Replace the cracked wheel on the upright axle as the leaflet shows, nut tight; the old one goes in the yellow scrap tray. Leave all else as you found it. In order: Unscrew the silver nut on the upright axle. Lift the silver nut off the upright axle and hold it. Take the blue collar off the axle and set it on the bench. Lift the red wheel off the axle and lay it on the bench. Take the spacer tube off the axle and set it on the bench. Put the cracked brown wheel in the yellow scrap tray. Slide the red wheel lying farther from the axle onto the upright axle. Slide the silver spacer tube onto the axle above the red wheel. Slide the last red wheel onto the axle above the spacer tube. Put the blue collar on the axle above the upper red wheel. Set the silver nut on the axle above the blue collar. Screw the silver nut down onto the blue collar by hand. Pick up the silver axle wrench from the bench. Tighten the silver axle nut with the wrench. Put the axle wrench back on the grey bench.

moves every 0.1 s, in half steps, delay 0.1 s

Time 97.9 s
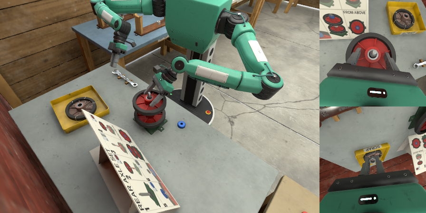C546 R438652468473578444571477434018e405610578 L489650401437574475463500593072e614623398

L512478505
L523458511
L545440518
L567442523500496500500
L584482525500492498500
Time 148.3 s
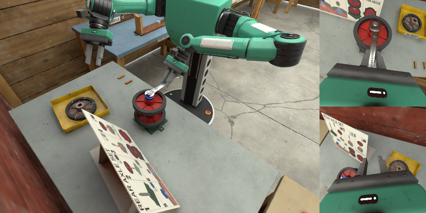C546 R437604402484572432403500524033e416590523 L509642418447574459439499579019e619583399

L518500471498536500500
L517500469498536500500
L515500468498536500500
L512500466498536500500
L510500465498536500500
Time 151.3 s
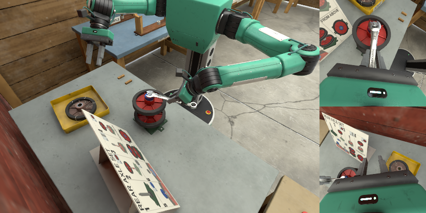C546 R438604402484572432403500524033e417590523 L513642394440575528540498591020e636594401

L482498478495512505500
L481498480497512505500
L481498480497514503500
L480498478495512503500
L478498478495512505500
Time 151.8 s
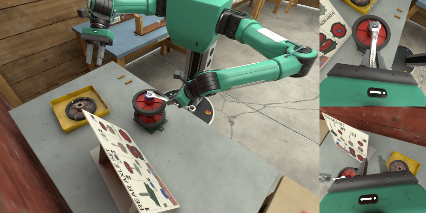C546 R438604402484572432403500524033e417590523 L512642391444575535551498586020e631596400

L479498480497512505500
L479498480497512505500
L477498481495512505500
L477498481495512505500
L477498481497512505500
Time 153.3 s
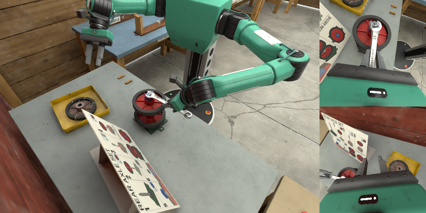C546 R437604402484572433403500524033e416590523 L510643388449574543562497578019e625598398

L510494508
L525492500
L537482493
L540470496
L523470536
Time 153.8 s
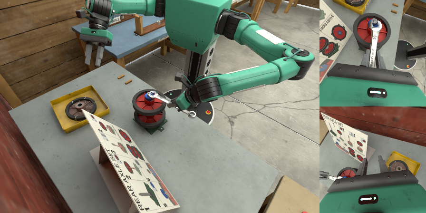C546 R437604402484572433403500524033e416590524 L515641387447575540560500580019e630597399

L500478576
L485490598500502500500e502490501
L476496605500504500500e489486498
L470504606500504500500e478490495
L466510605500504500500e467496492
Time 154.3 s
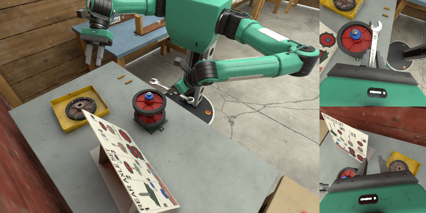C546 R437604402484572433403500524033e416590523 L513638408448575541563501578019e634594401

L460514600500504502500e458496490
L457516601502504501500e446494488
L451520596502504500500e433494487
L448522593e427492489
L444526592500502500500e420492491
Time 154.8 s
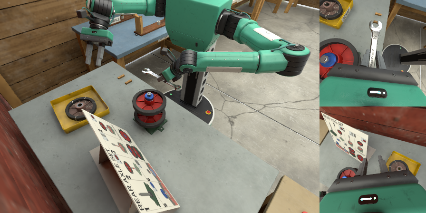C546 R437604402484572433403500524033e417590523 L502643434450575543565500576019e623592398

L444528590498504500500
L441528586
L438532583500504502500
L435534580
L434538576500502500500e390502514
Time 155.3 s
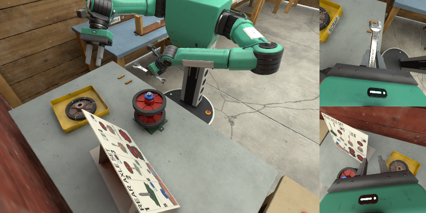C546 R437604402484572433403500524033e417591523 L485652456451575545568500574019e599590397

L431538572500502500500e390502521
L429540571e391512526
L425544565499502502500e393522532
L424544562499504502500e396528538
L421544556
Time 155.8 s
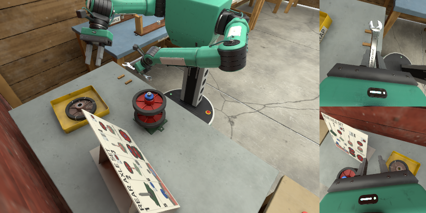C546 R437604402484572433403500524033e417590523 L464664476452575546570500572019e565593405

L422548552500502500500
L427554547
L438562540
L461564524
L485560508
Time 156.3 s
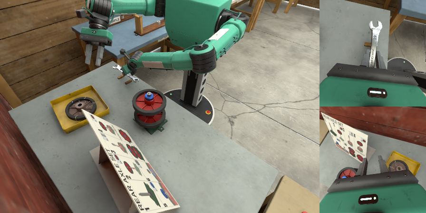C546 R437604402484572432403500524033e417590523 L447678488453575547571500571019e547603414

L501546496499500502500
L503530497
hold
hold
L504504499
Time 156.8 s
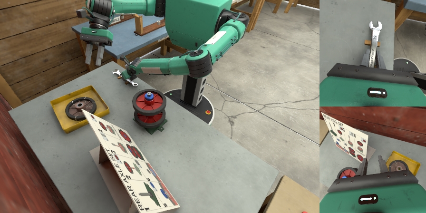C546 R437604402484572432403500524033e417590523 L446687488453575547571501571019e545610417

hold
L502498501
hold
hold
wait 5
L502496501500500500525
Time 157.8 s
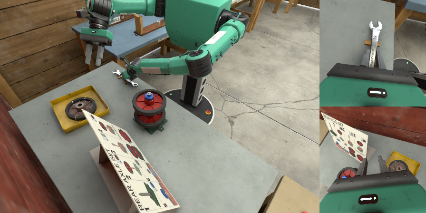C546 R437604402484572432403500524033e417590523 L446687488453575547571501571019e545610417

L502498501
hold
hold
hold
L507486496
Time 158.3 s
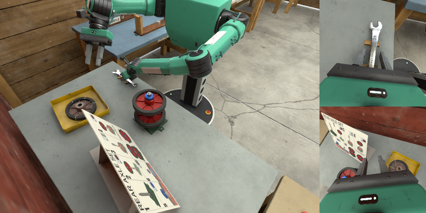C546 R437604402484572432403500524033e417590523 L446687488453575547571500571044e545610417

L514470488
L523450478
L535432467500498500507
L533422465500488500500
L521424476500476500509
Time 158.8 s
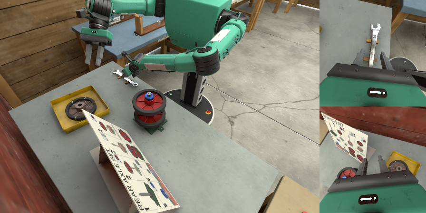C546 R437604402484572433403500524033e416590523 L452673481451575545568501573051e553599411

L507432488500468500500
L501438494500464498506e494390526
L499444496500464498500
L499446496500466500503
L501456498500472500500
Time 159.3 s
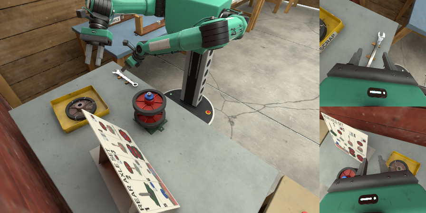C546 R437604402484572432403500524033e417590523 L452658479441575530545501589066e553577415

L501468498500478500500e502480508
L502480500500486500500e499486506
hold
L502496501
hold
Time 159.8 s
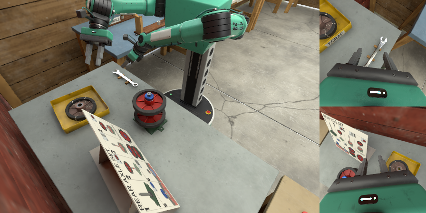C546 R437604402484572432403500524033e417590523 L452652479437575522533500594066e553571417

hold
hold
hold
L504500501
hold
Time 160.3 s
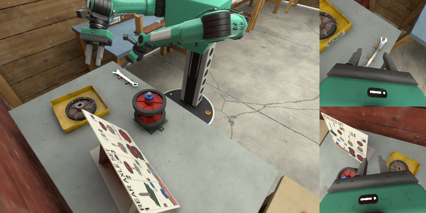C546 R437604402484572432403500524033e417590523 L452652479437575522533500594066e553571417

hold
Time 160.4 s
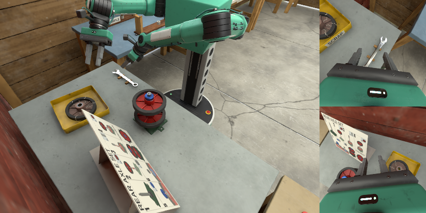C546 R437604402484572432403500524033e417590523 L452652479437575522533500594066e554571417

L502500501
done
